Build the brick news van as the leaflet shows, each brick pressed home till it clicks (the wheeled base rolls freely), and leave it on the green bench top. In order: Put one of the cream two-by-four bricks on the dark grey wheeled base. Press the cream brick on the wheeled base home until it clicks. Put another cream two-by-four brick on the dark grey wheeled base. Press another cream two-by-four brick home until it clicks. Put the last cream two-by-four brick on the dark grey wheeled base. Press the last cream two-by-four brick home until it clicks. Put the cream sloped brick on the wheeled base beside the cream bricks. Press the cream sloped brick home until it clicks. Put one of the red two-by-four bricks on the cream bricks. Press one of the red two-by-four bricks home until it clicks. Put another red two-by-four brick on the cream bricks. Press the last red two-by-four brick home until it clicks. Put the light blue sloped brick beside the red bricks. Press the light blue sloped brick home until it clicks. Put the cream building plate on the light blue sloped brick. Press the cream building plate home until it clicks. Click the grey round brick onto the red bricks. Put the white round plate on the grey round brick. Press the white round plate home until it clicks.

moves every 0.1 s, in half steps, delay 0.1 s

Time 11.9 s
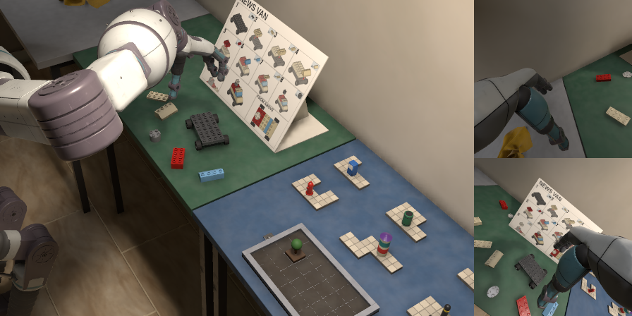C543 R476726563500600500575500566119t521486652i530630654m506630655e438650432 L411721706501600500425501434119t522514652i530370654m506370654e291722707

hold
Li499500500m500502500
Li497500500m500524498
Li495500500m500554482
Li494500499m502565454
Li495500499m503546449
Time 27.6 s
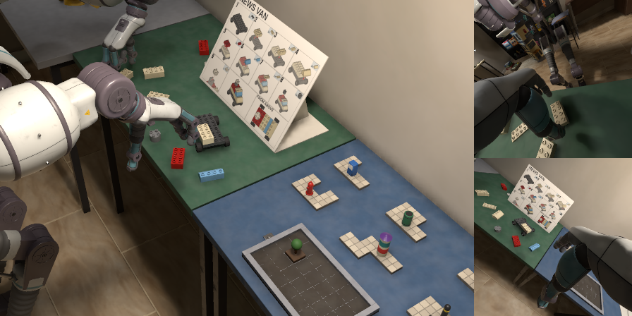C543 R461718489500600500575500566119t521486652i530630654m506630655e357665395 L411769640500600500552500585047t521489653i521396655m509446592e328722701

L500530500t500489500i500511500
L500516500500500500500t500497500i500501500
L500506500t500495500i501507500m500500499
Lt501484498i502518498m500500497
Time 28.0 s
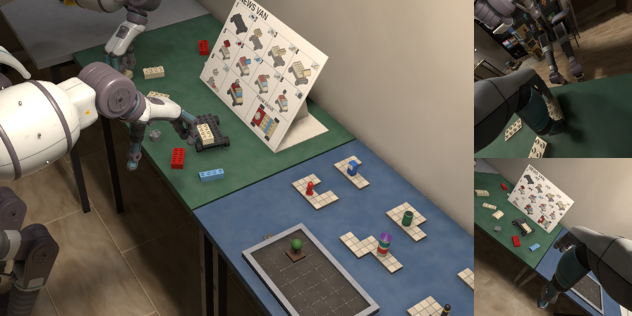C543 R461718489500600500575500566119t521486652i530630654m506630655e357665395 L411773640500600500552500585039t521483653i522401655m509446592e328724701

Lt502473495i504529495m500501496
Lt502471494i504528494m500500496
Lt502469494i504531493m500500496
Lt502471494i503530493m500500496
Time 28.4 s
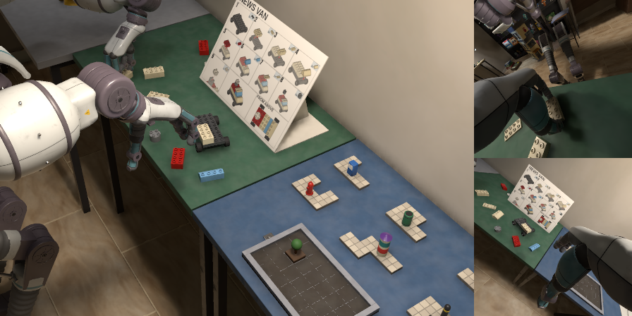C543 R461718489500600500575500566119t521486652i530630654m506630655e357665395 L411773640500600500552500585035t521481653i522403655m509446587e328724701

L500498500t502473495i503528494m500500496
L500488500t502474495i503526495m500500496e500486503
L504474498t502476496i504524496m500500496
L516452487500498500500t501477496i503523496m500500497
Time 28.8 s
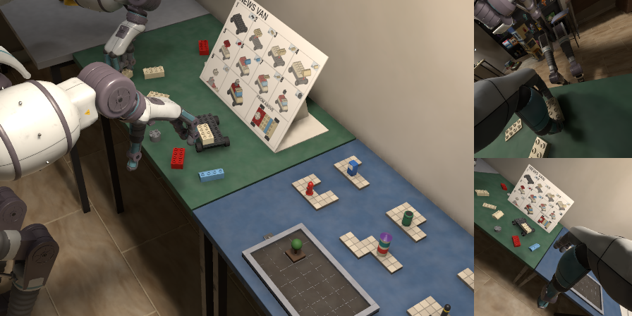C543 R461718489500600500575500566119t521486652i530630654m506630655e357665395 L411770640500600500552500585036t522481653i521404654m509446582e328722701

L532442469500494500500t501478496i503522496m500499497
L559450445500486500500e558478482
L580468426500476500500t502479497m500498499e573484474
L590484413500468500500i503521497e578492467
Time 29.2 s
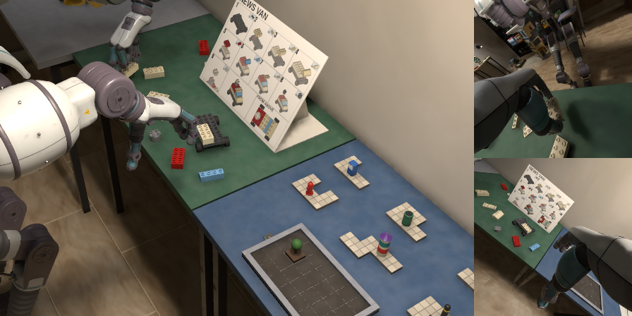C543 R461718489500600500575500566119t521486652i530630654m506630655e357665395 L424760628499600500541500591037t522481653i521404654m509444579e339718697

L593490413500466500500e574496465
L593490413500466497500e574494462
L593490413500464497500e570494461
L593492413500464497500e567496459
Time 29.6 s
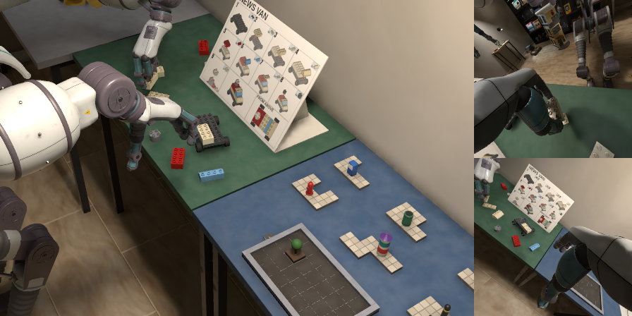C543 R461718489500600500575500566119t521486652i530630654m506630655e358665395 L441758613499600500521500598037t522481653i522404655m509444579e355716689

L593492413500464497500e566492456
L593492413500466497500e566488453
L593490413501466496500e567484449
L593492413501464496500e564484446
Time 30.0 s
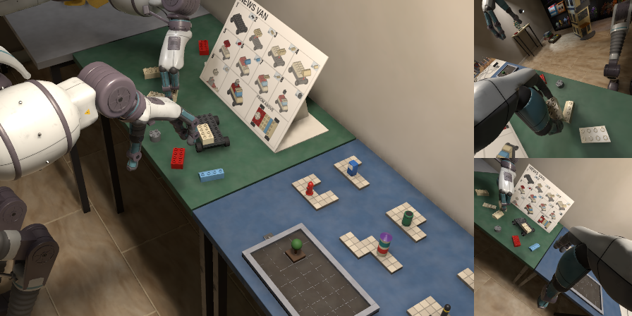C543 R461718489500600500575500566119t521486652i530630654m506630655e358665395 L459756595498600500497500600037t522481653i522404655m509444579e370714679

L593490413498464496500e564482443
L593492416498466496500e562482439
L592492417501468496500e564478433
L584498421501476496500e557486433
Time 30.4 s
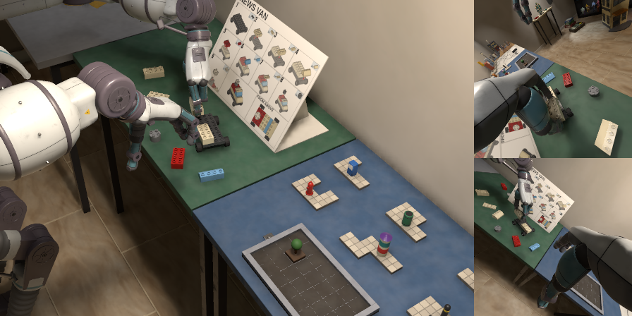C543 R461718489500600500575500566119t521486652i530630654m506630655e358665395 L478754577499600500474500596037t522481653i522404655m509444579e384709665

L569504433500486497500e550480438
L547510458500494497500e530476460
L524516483e511482483
L508514496e498494499
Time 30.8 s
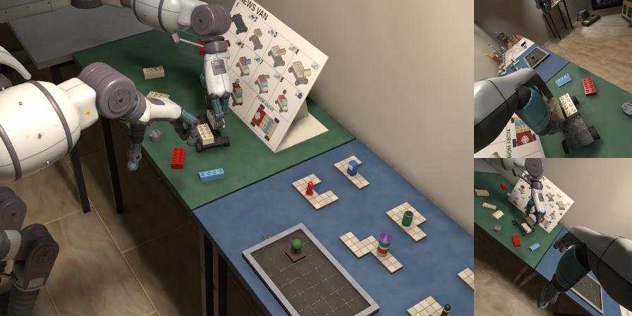C543 R461718489500600500575500566119t521486652i530630654m506630655e357665395 L488756567499600500467500595037t522481653i522404655m509444579e391705655

L503508500500498497500
hold
hold
hold
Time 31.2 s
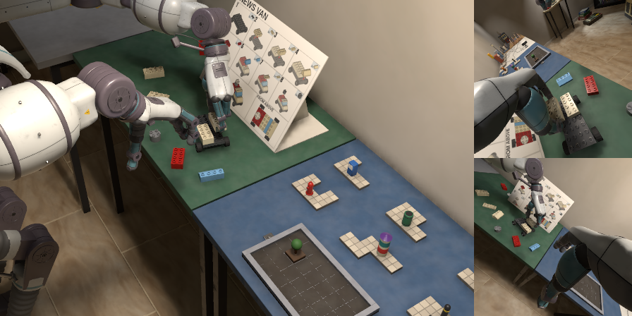C543 R461718489500600500575500566119t521486652i530630654m506630655e357665395 L489757567500600500467500594037t522481653i522404655m509444579e391705655

hold
hold
L501508493497502500500
L500516487496504502500
L500522487
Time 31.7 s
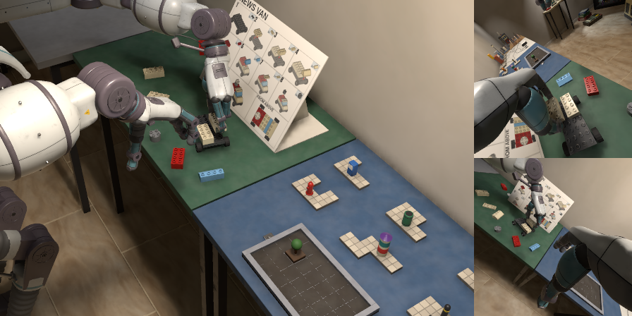C543 R461718489500600500575500566119t521486652i530630654m506630655e357665395 L488758566500600498468501595037t522481653i522404655m509444579e391707655

L499520494499502502500
L497518497499500502500
L496514499
L497510500
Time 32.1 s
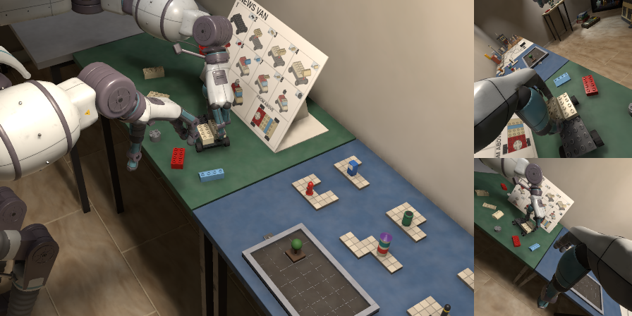C543 R461718489500600500575500566119t521486652i530630654m506630655e357665395 L488762565499600498468502595037t522481653i522404655m509444579e392710654

L498508499
L498508499
L498510499
L500512500
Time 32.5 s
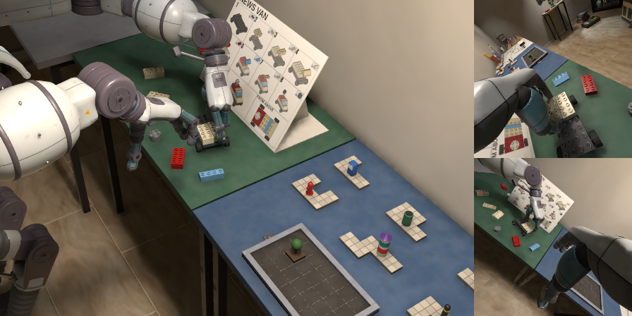C543 R461718489500600500575500566119t521486652i530630654m506630655e357665395 L488763565499600498468502595037t522481653i522403655m509444579e391711654

L500514500
L500514500t501478496i502522496
hold
hold
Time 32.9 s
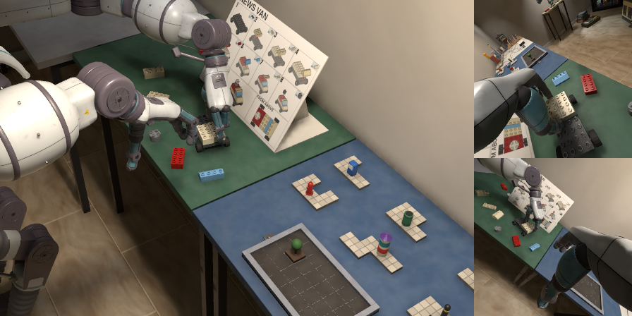C543 R460718489500600500575500566119t521486652i530630654m506630655e357665395 L488764565499600498468502595037t522481653i521404654m509444579e392711654

hold
hold
L500504500
L500498500
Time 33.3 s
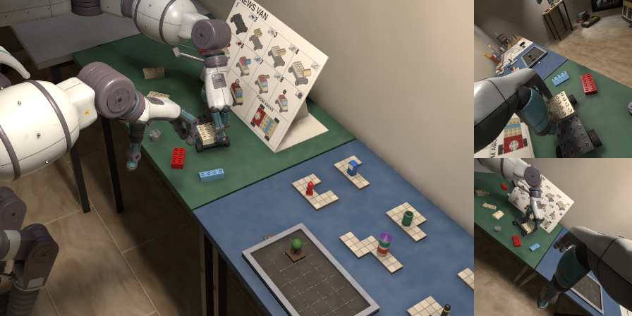C543 R461718489500600500575500566119t521486652i530630654m506630655e357665395 L488764565499600498468502595037t521481653i521404654m509444579e391711654

L502496501e497494503
L500496503497500500500e496496505
L500498503
L500502500
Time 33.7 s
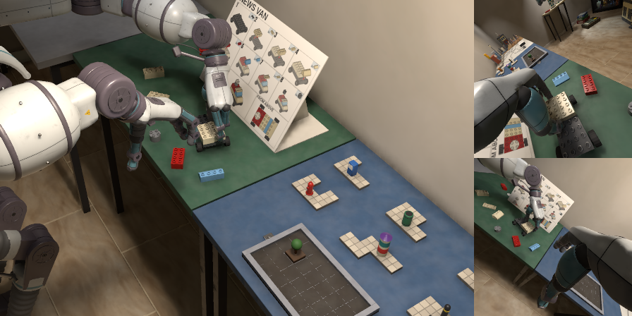C543 R461718489500600500575500566119t521486652i530630654m506630655e357665395 L488763565499600497468503595037t521481653i521404654m509444579e391711655

L498506499
L498510499
L500512500
L500516500
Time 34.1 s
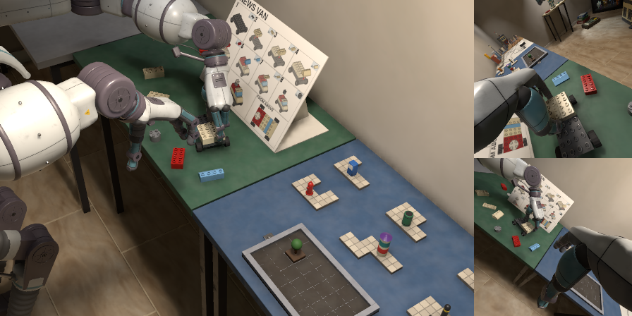C543 R460718489500600500575500566119t521486652i530630654m506630655e357665395 L488764565499600497468503595037t521481653i521404654m509444579e391711655

hold
L500516500t502477497i503523496
hold
hold
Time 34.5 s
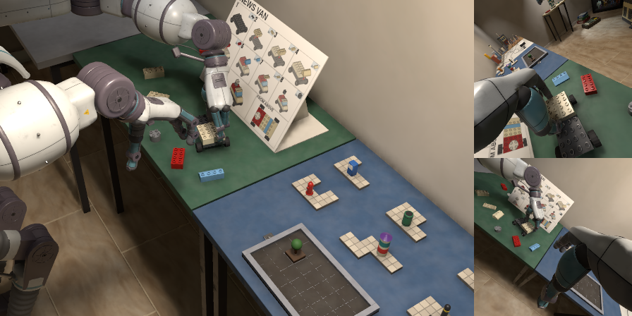C543 R460718489500600500575500566119t521486652i530630654m506630655e357665395 L488764565499600497468503595037t521481653i521403654m509444579e391711655

hold
L499512502t501489499i501511499
L499508502t500501500i500500501
L500504500500500500500i500499500
L500500500
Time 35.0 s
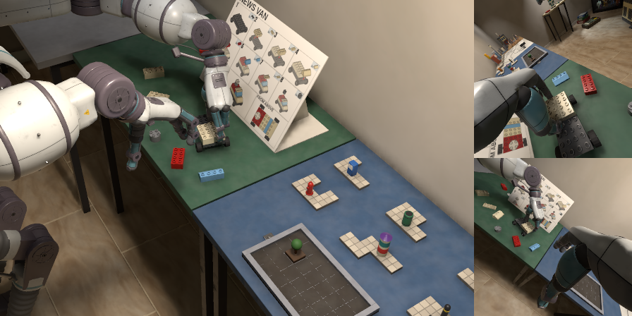C543 R461718489500600500575500566119t521486652i530630654m506630655e357665395 L488764565499600497468502595040t521483653i521402655m509444579e391711655

L500494500t500501500i500500499
L500488500t500501500i500499500
L500472500t500505500i500495500m500500501
L501460496t500509500i500492500m500501506e504472498
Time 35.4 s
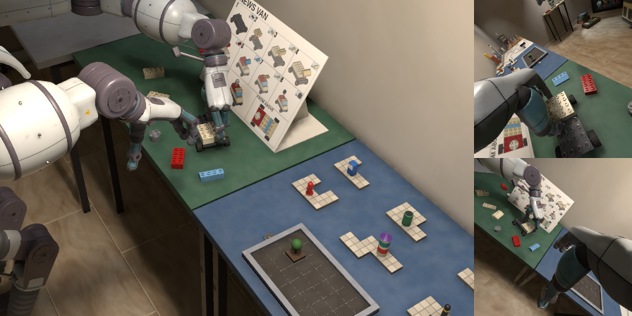C543 R461718489500600500575500566119t521486652i530630654m506630655e357665395 L488762565499600497468503595043t521485653i521399654m509444579e391710655

L510466472503500500500t500510500i500490500m500502509
L520482447504500498500t500509500i500490500m500502509
L524500432504500498500m500500507
L523508436504500498500m500500505e531492448
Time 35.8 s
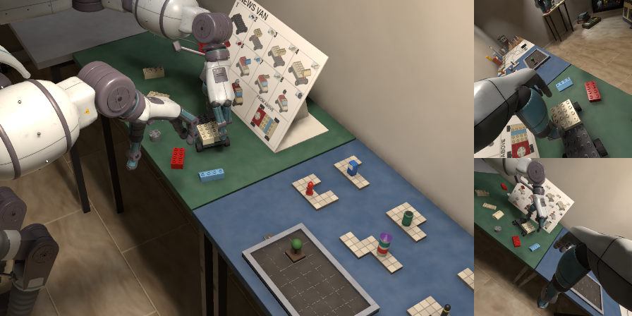C543 R460718489500600500575500566119t521486652i530630654m506630655e357665395 L490757558499600498468501595058t521495653i521388654m509446589e396706648

L515514458e522496463
L508518481
L502524494
L501530493
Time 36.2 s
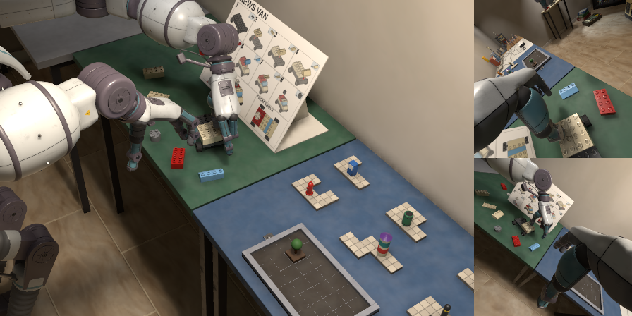C543 R461718489500600500575500566119t521486652i530630654m506630655e357666395 L493760550500600500468500595060t521497653i521387654m509446593e399707643

L502534491
L503542493t502499501
L504538495t503498501
hold
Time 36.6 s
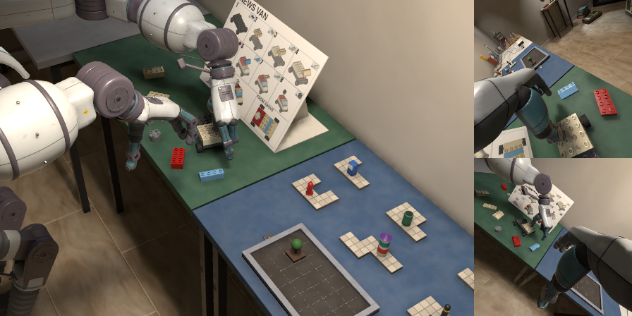C543 R460717489501600500575500566119t521486652i530630654m506630655e357665395 L493762549499600504468496595065t519502652i521387654m509446593e400706640

Lt504494502
Lt505493502
Lt505491502
Lt505489502
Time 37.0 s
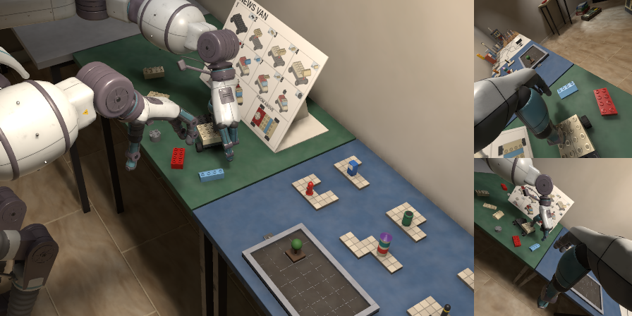C543 R460717489501600500575500566119t521486652i530630654m506630655e357666395 L493762549499600505468495595067t519504652i521387654m509446593e400706639

L502530501t505487502
L501522506t506487502
L499510507t506487502e486520524
L497498510t506488502e486512527
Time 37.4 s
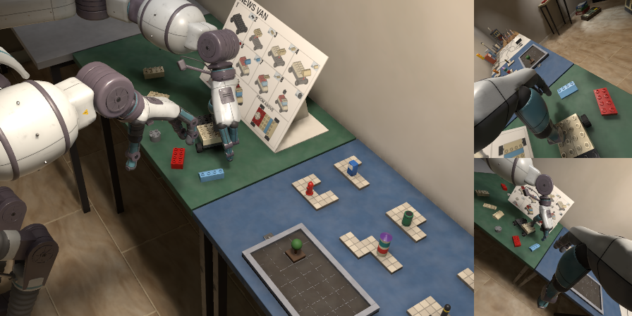C543 R460717489501600500575500566119t521486652i530630654m506630655e357666395 L493762549499600505468495595061t520498653i521387654m509446593e400705640

L496486512
L495476509t505496501
L492468509t503500500
L481470533496496499500t498506499
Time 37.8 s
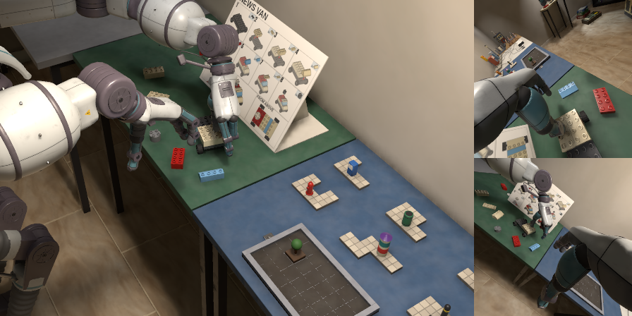C543 R461718489500600500575500566119t521486652i530630654m506630655e357666395 L492758551500600501468499595052t526489655i521387654m509446593e398705644

L465478566498490499500t496508499e456482575
L448490594498472499500t496507499e435472604
L439498608500456500500e412464619
L434506614499446502500e405462616
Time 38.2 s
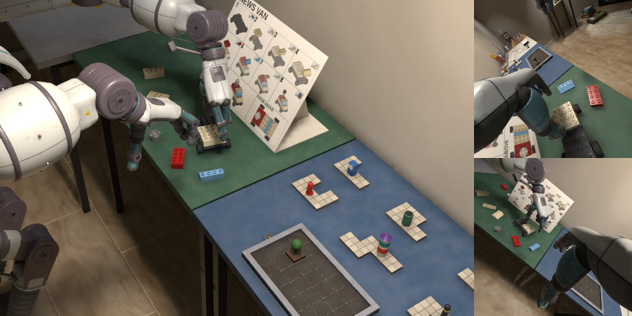C543 R461718489500600500575500566119t521486652i530630654m506630655e357666395 L483755568501600500452500588060t522496653i521387654m509446593e386700663

L435506612499444502500e402452603
L434508611500442500500e396448594
L434508611500442500500e399452581
L435508612500442500500e400458571
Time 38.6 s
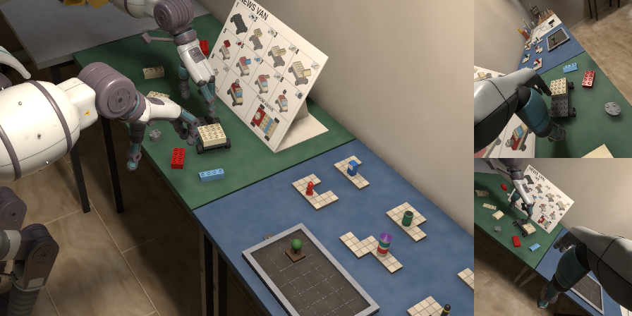C543 R461718489500600500575500566119t521486652i530630654m506630655e357666395 L471756588501600500424500566060t521497653i521387654m509446593e365690683

L435508612500442500500e402468562
L437504611500442500500e401474556
L435508610500442500500e407490549
L437506611500442500500e411492541
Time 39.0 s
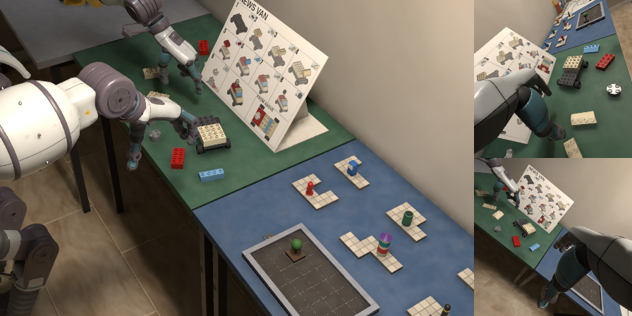C543 R461718489500600500575500566119t521486652i530630654m506630655e357666395 L457758614501600499403501525060t521497653i521387654m509446593e345685695

L437508611502442501500
L435506612502442501500
L435510610502446501500e419508527
L443512600502460501500e423502523
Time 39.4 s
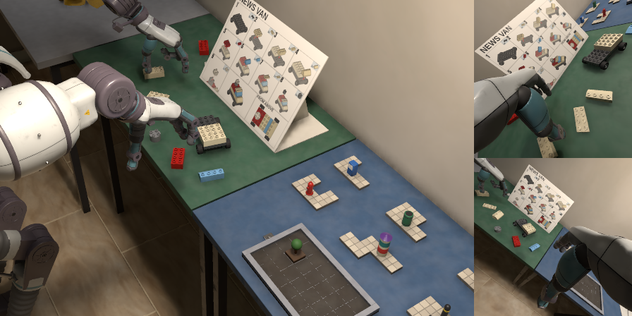C543 R461718489500600500575500566119t521486652i530630654m506630655e357666395 L443759636501600499401501485060t521497653i521387654m509446593e326686702

L452516585500476503500e432504517
L471518556500488503500
L486522527
L497516507
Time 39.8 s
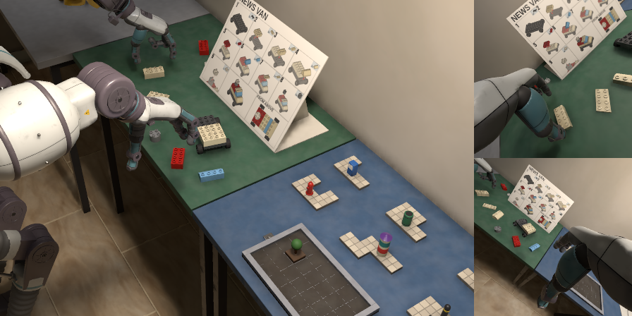C543 R460717489500600500575500566119t521486652i530630654m506630655e357665395 L437762648501600499403500474060t521497653i521387654m509446593e316688705

L499510502
hold
hold
hold
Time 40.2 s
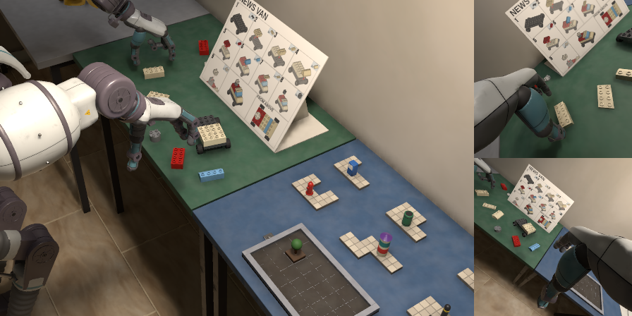C543 R461718489500600500575500566119t521486652i530630654m506630655e357665395 L436764649500600500403500474060t521497653i521387654m509446593e316689705

hold
L498516493t500499500i500502500
L496530486t500495500i500506500
L496542486t500492500i500509500
L498540493501498498500t500490500i500510500e507520501
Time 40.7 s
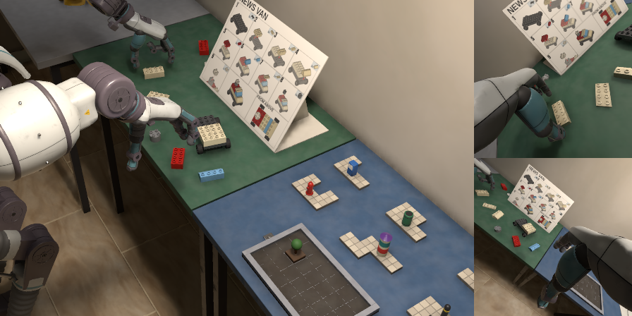C543 R461718489500600500575500566119t521486652i530630654m506630655e357665395 L436769647500600500403500474053t521493653i521392654m509446593e317692705

L498532499t500489500i501511500
L500516500t500490500i501511500
Lt500491500i500505500
Lt500498500i500504500
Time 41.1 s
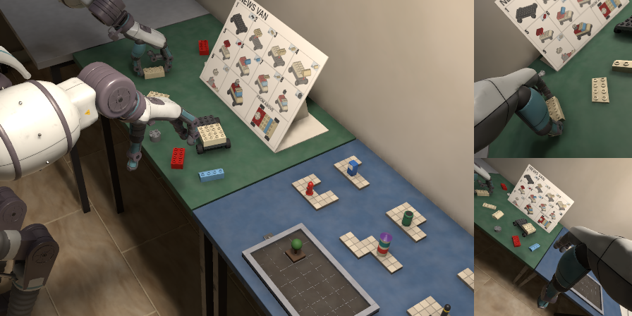C543 R461718489500600500575500566119t521486652i530630654m506630655e357665395 L436773647501600500404501473038t521483654i521402654m509446593e317694706

L500502500t501487498i502515498m500500497
Lt502476496i504527495m500501496
Lt502471495i504530494m500500496
Lt502469494i504531493m500500496
L500500500t502471495i504529494m500500496
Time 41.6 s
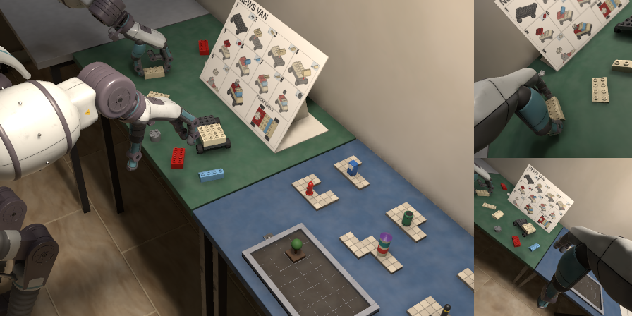C543 R461718489500600500575500566119t521486652i530630654m506630655e357665395 L436773647501600500404501473036t521482653i521405654m509446588e318694706

L500488500t502473495i504528495m500500496
L503472497t502474495i504526495m500500496
L513450480t502475496i503525496m500500496
L527440460t502477497i503524496m500500496e543460485
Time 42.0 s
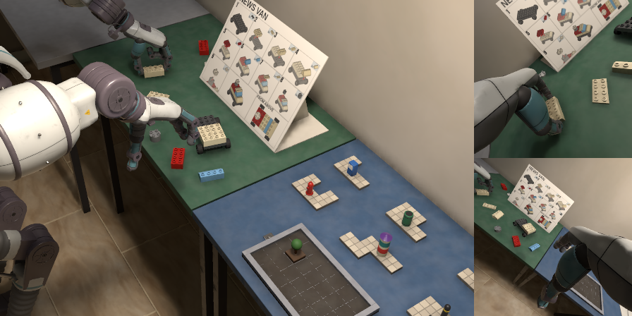C543 R461718489500600500575500566119t521486652i530630654m506630655e357665395 L436770646501600500404501473036t521482653i522405654m509446583e318692705

L546448429t502478497i503523496m500499497e581462473
L562466406502498501500t502479497i503522496e610472462
L571480393i503521496m500498499e626488452
L572486391500496500500t501480497i503520497m500499499e622490447
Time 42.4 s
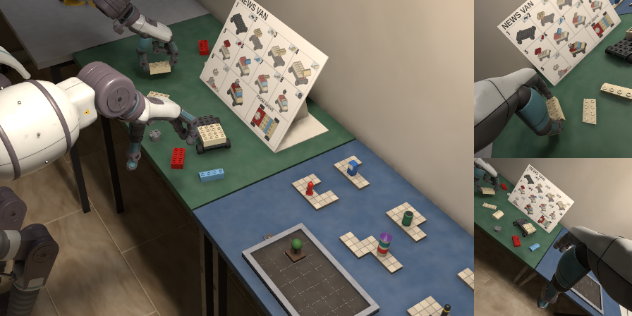C543 R461718489500600500575500566119t521486652i530630654m506630655e357666395 L446760631500600500404500472037t522482653i521405655m509445579e338686698

L571486393e617492440
L569488391t501481497e616492432
Re498504499 L569488391501498498500e610492427
L569488391e604492422
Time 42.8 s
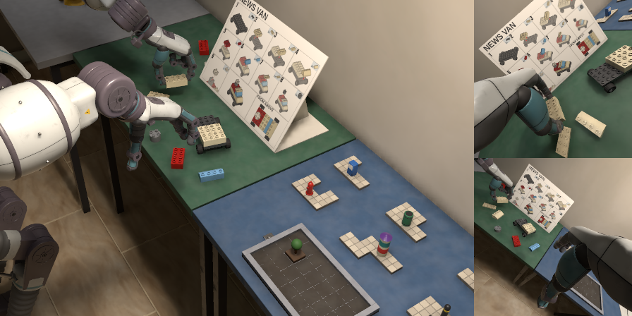C543 R460718489500600500575500566119t521486652i530630654m506630655e357666395 L461758606499600500404499471038t522483653i522405655m509444579e361684685

L574482392500496497500t501479497e600492416
Re500504500 L568492393e594500414
L562498404e582504417
L556492417e566496425
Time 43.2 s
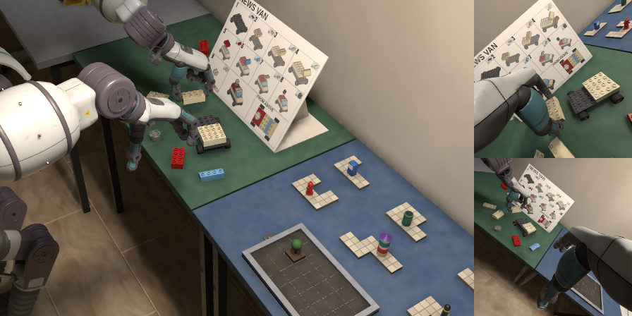C543 R461717489500600500575500566119t521486652i530630654m506630655e357666395 L476755585500600500405500469038t522482653i522405655m509444579e380682667

L533512447
L516516474
L505514497
L501508498
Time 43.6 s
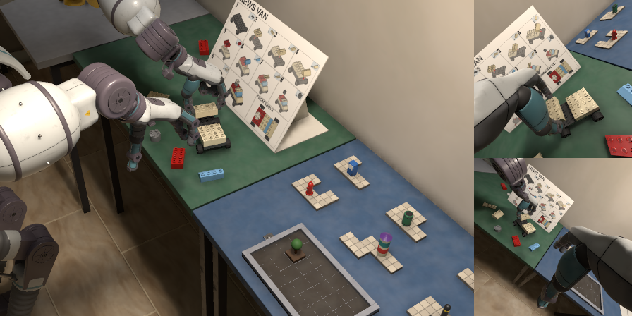C543 R461718489500600500575500566119t521486652i530630654m506630655e358666395 L480757577500600500405500469038t522482653i522405655m509444579e386685660

hold
hold
hold
hold
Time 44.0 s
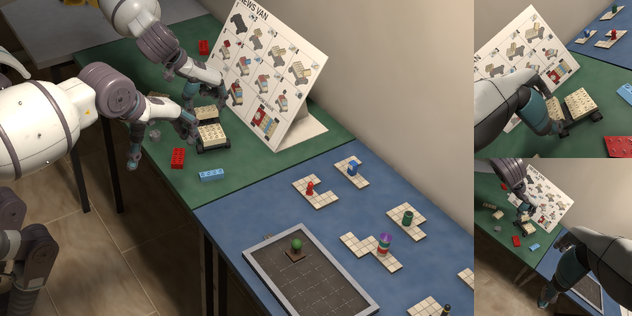C543 R461718489500600500575500566119t521486652i530630654m506630655e357666395 L480758577500600500405500469038t522482653i522405655m509444579e386685660

hold
L501502496
L502502488500498500500
L503508484
L504512485
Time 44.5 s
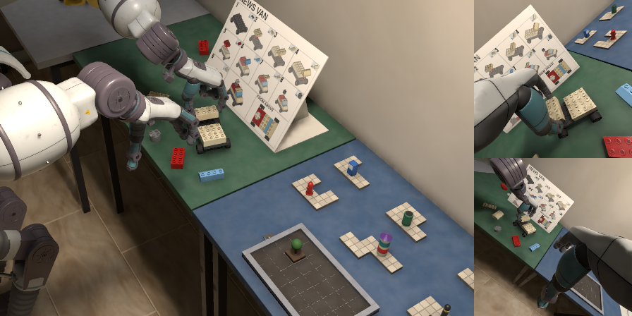C543 R461718489500600500575500566119t521486652i530630654m506630655e357666395 L481758575500600500405500468038t522482653i522405655m509444579e388685659

L502518491
L501520493
L501518496
L501514496e503526500
